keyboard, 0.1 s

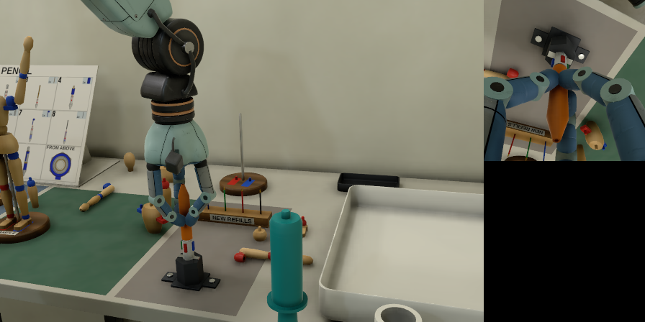R -105 327 693, -1 100 -1, -91 0 41, 7, tips 0 -14 145, 7 -2 144, -11 10 145. Base. Camera 1202, -1 33 94, 100 4 0

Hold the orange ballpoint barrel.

> r1 q12 z9
